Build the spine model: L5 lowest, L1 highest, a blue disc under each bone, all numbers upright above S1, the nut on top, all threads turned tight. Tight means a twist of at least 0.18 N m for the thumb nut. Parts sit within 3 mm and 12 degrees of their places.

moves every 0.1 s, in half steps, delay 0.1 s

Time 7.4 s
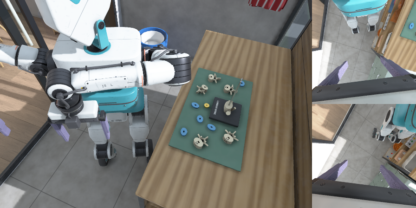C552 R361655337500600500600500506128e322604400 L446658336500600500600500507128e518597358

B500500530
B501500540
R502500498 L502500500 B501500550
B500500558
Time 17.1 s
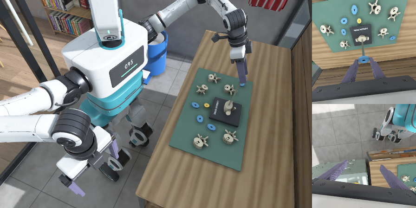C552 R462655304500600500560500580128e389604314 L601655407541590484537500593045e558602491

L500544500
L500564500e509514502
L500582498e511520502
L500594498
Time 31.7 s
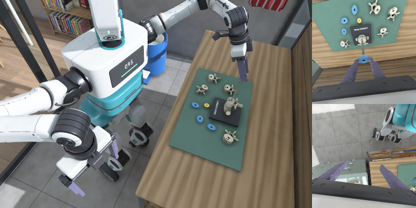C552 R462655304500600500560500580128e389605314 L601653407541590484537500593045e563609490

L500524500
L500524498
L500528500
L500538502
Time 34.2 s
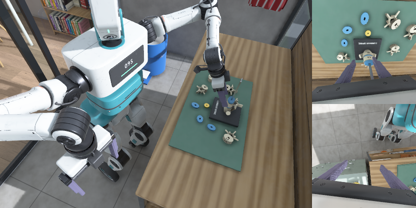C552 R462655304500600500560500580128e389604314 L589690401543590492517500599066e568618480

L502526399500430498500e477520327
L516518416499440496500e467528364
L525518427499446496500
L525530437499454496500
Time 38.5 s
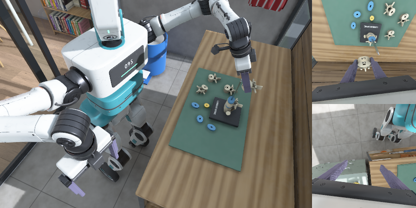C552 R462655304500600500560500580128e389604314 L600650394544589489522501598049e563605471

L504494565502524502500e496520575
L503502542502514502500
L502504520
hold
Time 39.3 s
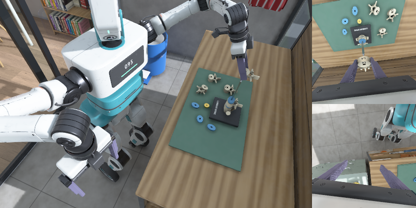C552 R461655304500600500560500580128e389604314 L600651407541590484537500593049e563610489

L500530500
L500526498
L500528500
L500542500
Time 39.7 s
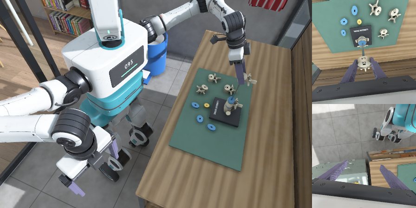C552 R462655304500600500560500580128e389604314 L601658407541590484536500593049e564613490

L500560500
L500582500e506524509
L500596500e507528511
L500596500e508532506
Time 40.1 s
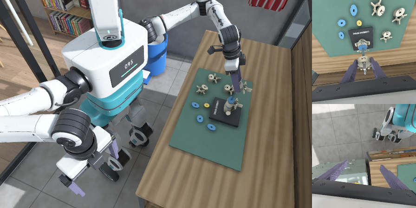C552 R462655304500600500560500580128e389604314 L601672407541590485536500593049e565617492

L500586500e508530500
L500562500
L500540500500500500521
L498518500
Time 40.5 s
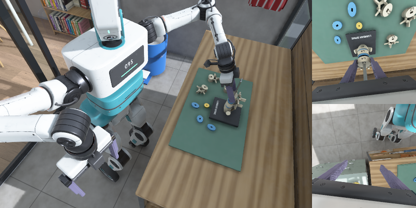C552 R462655304500600500560500580128e389604314 L601689407541590484536500593049e567623492

hold
L500500500
hold
hold
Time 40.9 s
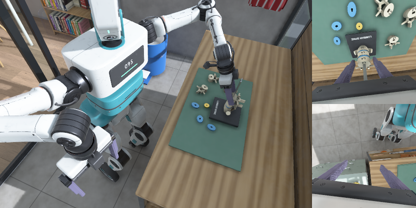C552 R462655304500600500560500580128e389604314 L601690407541590484536500593070e567624492

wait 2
L476488510
L449478520500494500497
L426482527500472502500
L414500530502448508500e503474475
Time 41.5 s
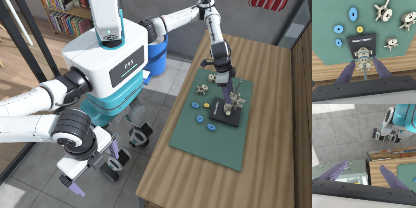C552 R462655304500600500560500580128e389604314 L595688409541590485535500594070e566624494

L420520526502430510500
L429536522500420510500
L435544519498416511500
L434544517498416511500e511506440
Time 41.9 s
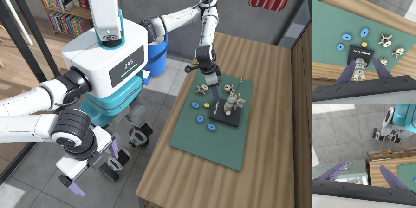C552 R461655303500600500560500580128e389604314 L578691415539592504487501599067e568620485

L434554515496418509500e509512451
L440568514495422507500e508520463
L457580510495444505500
L477586505497472503500
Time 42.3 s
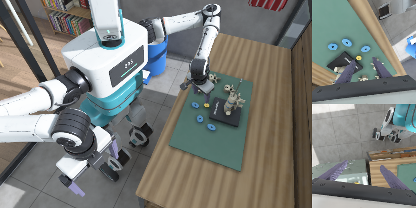C552 R461655304500600500560500580128e389604314 L565703418524594522433500574067e570623474

L490570502498490502500
L498546500
L502522498
hold
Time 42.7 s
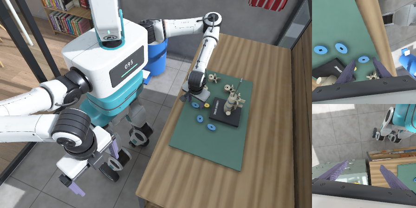C552 R462655304500600500560500580128e389605314 L561718419520595524423500564067e571630470

L500500500
hold
L500500500500500500472
hold
hold
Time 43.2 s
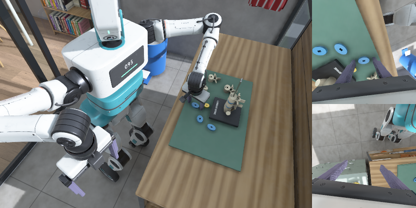C552 R462655304500600500560500580128e389605314 L562719419520595524424500564067e572631470

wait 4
L500500500500500500494
hold
hold
L502472500
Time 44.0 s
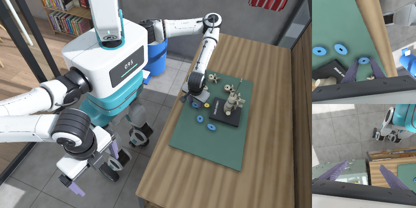C552 R462655304500600500560500580128e389605314 L562719419520595524424500564045e572631470

L504442499500504500500
L513410495500518500500e493456522
L523390493500534500500e488448527
L531380491500546500500e483444535
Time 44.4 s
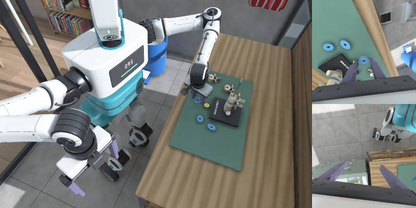C552 R462655304500600500560500580128e389604314 L564704418522595521430500571045e571626473

L535380490502552500500
L538380487502554500500
L540382487502554500500
L544384486500558500500
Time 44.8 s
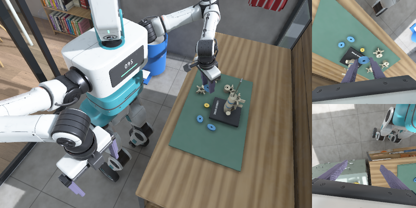C552 R462655304500600500560500580128e389604314 L571678416528595511463500593045e567615481

L552388484500560500500
L569400478500562498500e489480513
L583416475500562498500
L586446474502556498500
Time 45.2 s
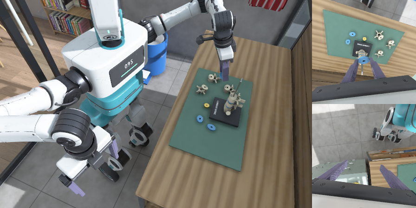C552 R461655304500600500560500580128e389604314 L584655412530595497507501600045e564611486

L583474477502544498500
L566494483500530498500
L542504488500518498500
L521504493
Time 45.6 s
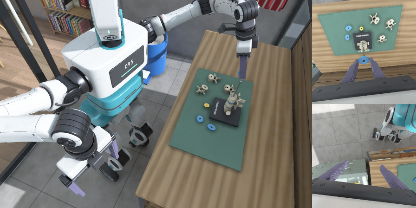C552 R462655303500600500560500580128e389604314 L600649407528596489535501594045e565611483

L505502497500504498500
hold
L498502502500500500500
L498504500500498500507
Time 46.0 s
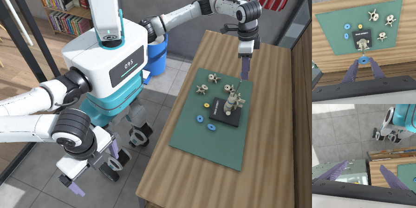C552 R462655304500600500560500580128e389604314 L601649407528595488538501593045e566612483

L500516500
L500528500
L500530500
L500526500e501506506
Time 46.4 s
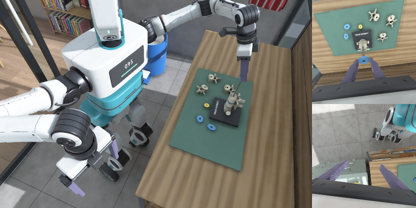C552 R462655304500600500560500580128e389604314 L601654407529595488537500593045e566614484

L500524500e499502506
L498524500
L498530500
L500540500
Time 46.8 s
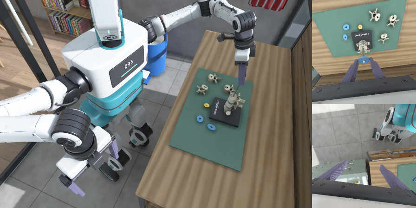C552 R462655304500600500560500580128e389604314 L601659407529595488537500593045e566615485

L500564500
L500582500
L500584500
L500574500
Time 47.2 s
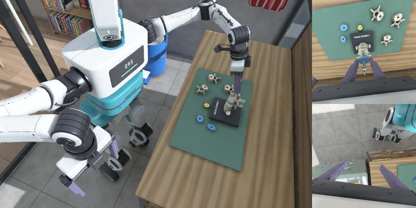C552 R462655304500600500560500580128e389604314 L601674407529595488537500593045e568621487

L500554500e503514503
L500534500500500500521
L500516500
hold
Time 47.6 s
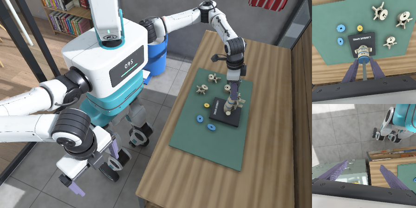C552 R462655304500600500560500580128e389604314 L601684407529595488537500593046e568625488

hold
hold
hold
L476486510
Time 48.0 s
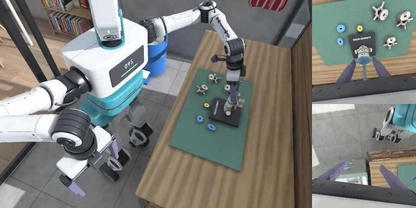C552 R462655304500600500560500580128e389604314 L601685407529595488537500593066e568625489

L452476525
L454490562
L474514594
L506540609500498500500
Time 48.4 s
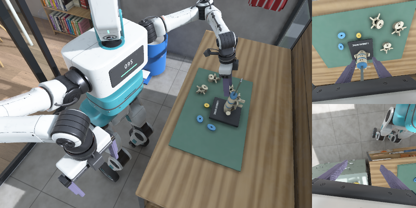C552 R461655303500600500560500580128e389604314 L593682416529595488537500593066e566625496

L533554611500498498500
L560556601500498498500
L573556588502498498500
L564568566501498496500
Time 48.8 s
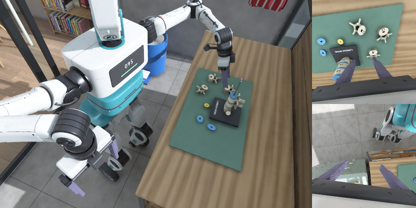C552 R461655304500600500560500580128e389604314 L602693439530594488535501593066e557635516

L546576539
L524564517500498498500
L510544506
L500524502
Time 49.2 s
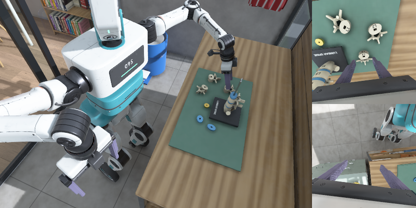C552 R462655304500600500560500580128e389604314 L611708446532594488535500594066e554639521

hold
hold
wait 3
L500498498
hold
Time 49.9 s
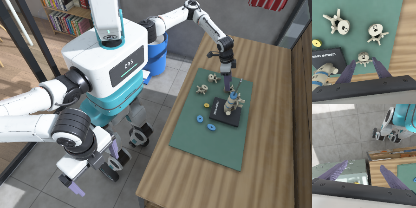C552 R462655304500600500560500580128e389604314 L611709447532594488534500594066e554640521

hold
hold
L500520500
Re502500500 L500538500e503498495
L500542500
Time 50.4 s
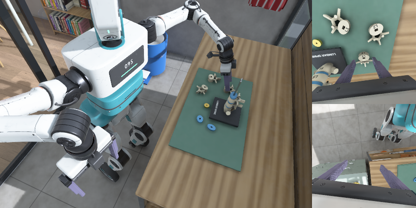C552 R461655304500600500560500580128e389604314 L610711446532594488534500594066e554640521

L502532500
L500520502
L500506500
hold
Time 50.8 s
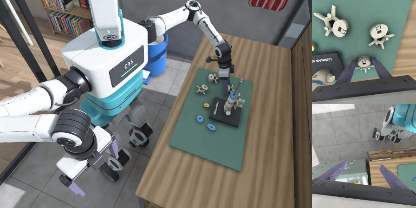C552 R462655304500600500560500580128e389604314 L611718446532594488534500594066e555640520

hold
L500500500500500500474
hold
hold
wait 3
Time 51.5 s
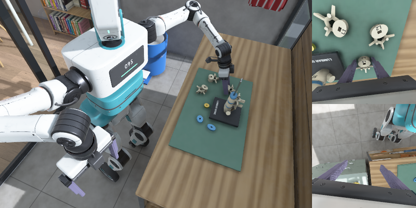C552 R462655304500600500560500580128e389604314 L611718446532594488534500594048e555640520

hold
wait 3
L500474500
L499442496
L497410488
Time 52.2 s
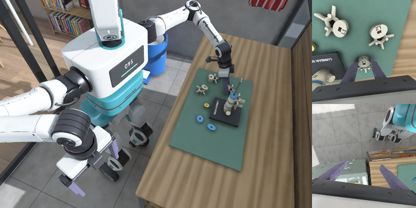C552 R462655304500600500560500580128e389604314 L611716446532594488534500594046e554640520

L495388479
L493378471500502502500
L494378464e521460467
L494378464502502502500
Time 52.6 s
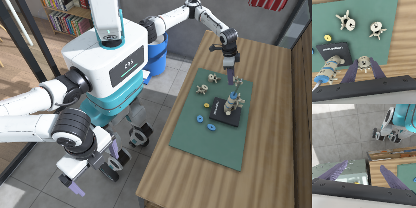C552 R462655304500600500560500580128e389604314 L610693442532594488535500594046e556636518

L494378462502502502500
L490382457
L488388447500500502500
L482402430500500502500e520440426
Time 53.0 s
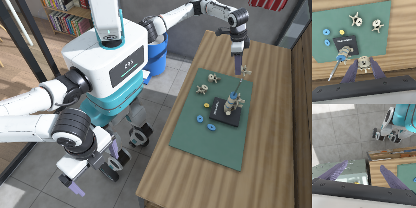C552 R462655304500600500560500580128e389604314 L608667434530595488536500593046e561626508

L479418417500502502500e516438416
L476448411e513452419
L477476417500502500500e509468430
L484494436
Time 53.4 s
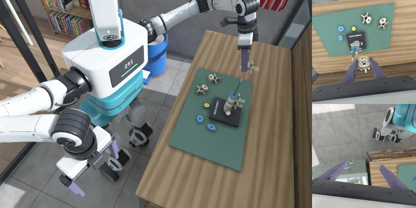C552 R461655303500600500560500580128e389604314 L603649417529595489537500593046e564614491

L488502458
L494504481
hold
L500500500
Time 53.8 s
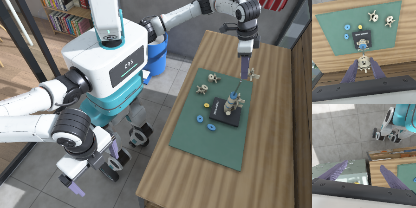C552 R462655303500600500560500580128e389604314 L600649407529595489537500593046e565611483

hold
L500502500500500500507
L500514500
L502528502
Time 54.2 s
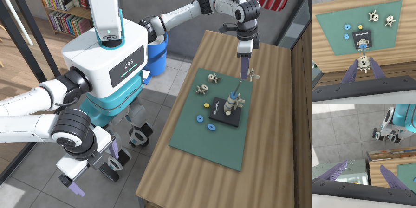C552 R462655304500600500560500580128e389604314 L600649407529595488537500593046e565611483

L502530502500502500500
L500526500
L498522500
L500522500
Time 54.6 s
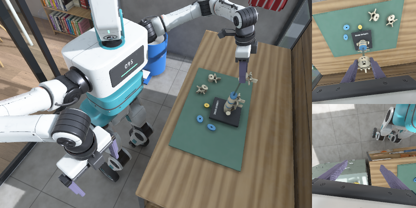C552 R462655304500600500560500580128e389604314 L600655407529595488538500592047e566614485

L500528500
L500536500
L500556500
L500576500e505524511
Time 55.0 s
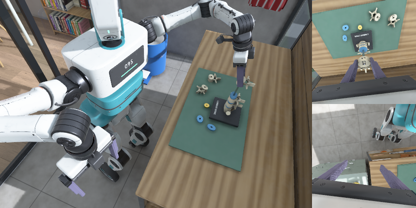C552 R462655304500600500560500580128e389604314 L600662407529595488538500592047e567617486

L500580500
L500570500
L500550500
L500532500500500500521
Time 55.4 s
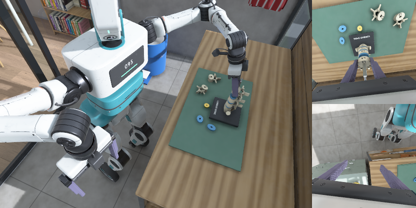C552 R462655304500600500560500580128e389605314 L600678407529595488538500592047e568623488

L500514500
L500504500
hold
hold
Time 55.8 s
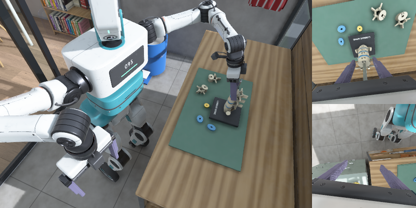C552 R462655304500600500560500580128e389604314 L600681407529595488538500592068e568624489

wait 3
L476486510
L446478516500498500500
L419498504500490500500e495488507
L404530483500482502500e503486477
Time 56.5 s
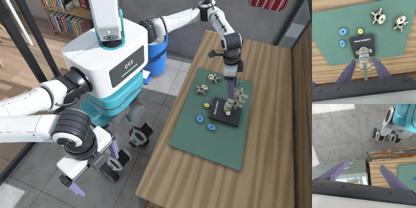C552 R462655304500600500560500580128e389604314 L595679409529595488538500593068e567624491

L405562462500476502500e512496446
L415584451500474502500
L427598451500474502500
L437602457500478500500
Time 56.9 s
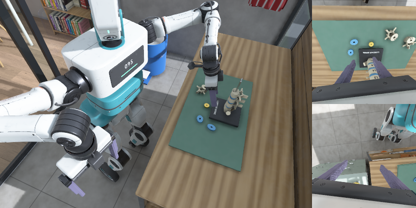C552 R461655304500600500560500580128e389604314 L575691402530595493522500598068e569623480

L457602471498486500500
L478594482498492500500e506540462
L492572494e504530481
L498546498e503522495
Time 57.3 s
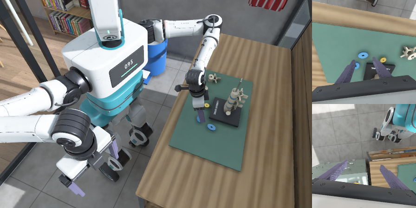C552 R462655304500600500560500580128e389604314 L565712396531595497510500599068e571631466

L500522500e500508498
Le500502502
L500498500
hold
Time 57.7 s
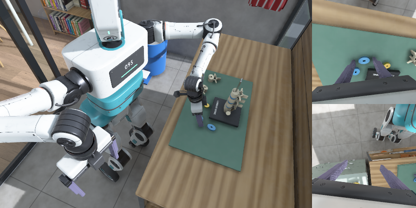C552 R462655304500600500560500580128e389605314 L565719395531595497510500600068e572634464

hold
hold
L500500500500500500471
hold
